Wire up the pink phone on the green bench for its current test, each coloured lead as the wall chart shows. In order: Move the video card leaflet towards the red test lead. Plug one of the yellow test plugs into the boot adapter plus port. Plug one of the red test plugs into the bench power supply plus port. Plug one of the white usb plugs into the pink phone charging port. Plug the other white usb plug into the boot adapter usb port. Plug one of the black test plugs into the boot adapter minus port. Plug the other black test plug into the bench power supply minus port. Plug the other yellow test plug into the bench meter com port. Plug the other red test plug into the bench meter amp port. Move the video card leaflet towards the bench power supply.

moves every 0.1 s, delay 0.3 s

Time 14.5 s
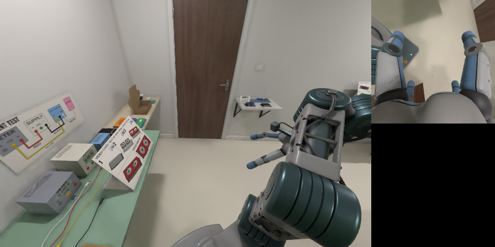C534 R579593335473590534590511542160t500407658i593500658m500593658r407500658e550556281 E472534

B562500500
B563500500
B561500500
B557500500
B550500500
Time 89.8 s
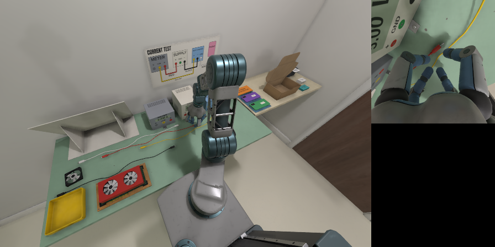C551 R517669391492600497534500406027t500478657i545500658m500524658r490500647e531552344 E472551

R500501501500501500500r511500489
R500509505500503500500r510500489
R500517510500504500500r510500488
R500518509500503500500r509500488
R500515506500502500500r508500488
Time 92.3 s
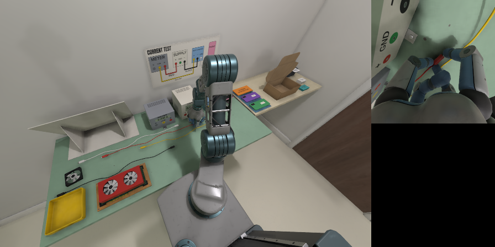C551 R517679394492600497529500404001t500489658i545500658m500509657r523500598e529556353 E472551

R500495500
R500490500
R500488500t500501499m500494496
R500488500t500502499m500492495
R500487500t500504498m500489493
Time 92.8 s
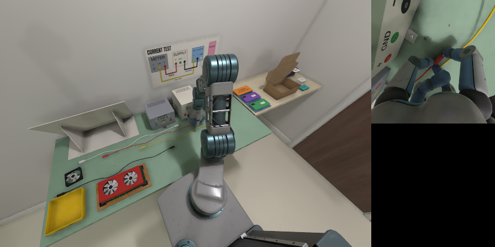C551 R517678394492600497529500404001t500490658i545500658m500510657r523500598e530556352 E472551

R500488500t500506497m500487492
R500493500t500509496m500485491
R500498500t500511495
hold
hold
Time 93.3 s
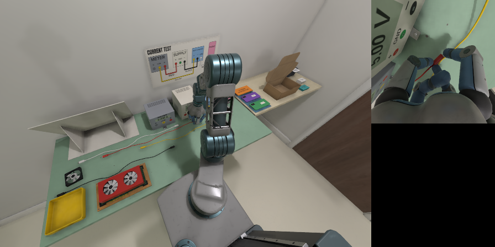C551 R517671394492600497529500404001t500488658i545500658m500508656r523500598e530554348 E472551

hold
Rt500504498i491500501m500494498
Rt500505497m500492496
Rt500507496i490500500m500489494
Rt500510494i488500498m500486492
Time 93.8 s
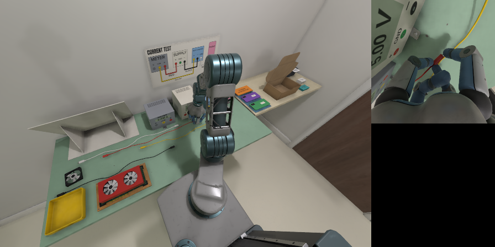C551 R517671394492600497529500404001t500488659i544500658m500508656r523500598e530553347 E472551

Rt500512493i487500497m500485491
Rt500514492i487500497
hold
hold
hold
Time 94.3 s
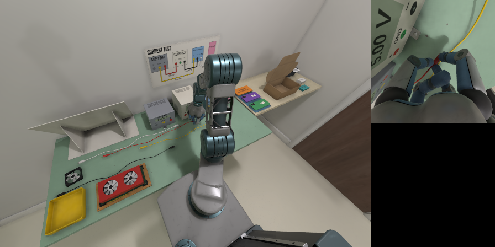C551 R517671394492600497529500404001t500489658i529500657m500509656r523500598e530553347 E472551

hold
Rt500503499i507500499m500494496
Rt500504500i506500499m500491495
Rt500506499i506500499m500488493
Rt500509497i506500500m500485491
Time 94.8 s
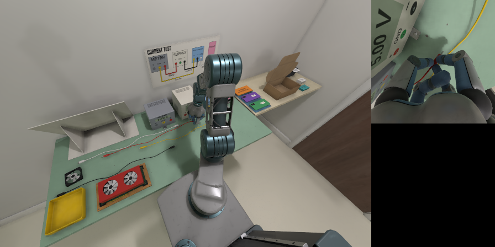C551 R517671394492600497529500404001t500489658i523500656m500509656r523500598e530553347 E472551

Rt500511494i502500501
Rt500513492
hold
hold
Rt500503498i499500500m500495498
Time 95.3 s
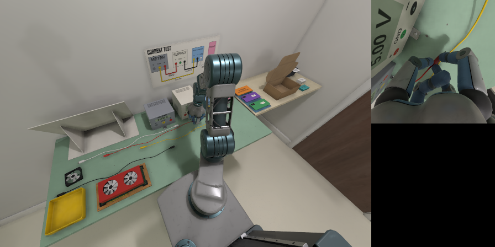C551 R517671394492600497529500404001t500489659i531500655m500508656r523500598e530553347 E472551

Rt500504497m500492496
Rt500507496m500490495
Rt500509494m500487492
R500499500t500512494m500485491e495499498
R500496498501496499500t500514493e494498495
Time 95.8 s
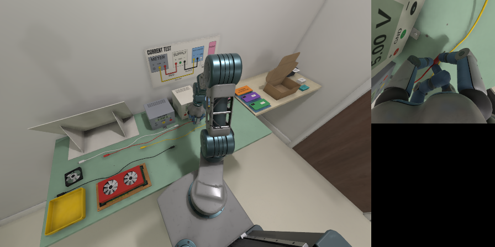C551 R517671394492600497529500404002t500488658i530500656m500508656r523500598e530553347 E472551

R500493496501492497500e497496491
R501490494502488496500
R501488493502485496500
R501488492502483496500
R501488493503482495500
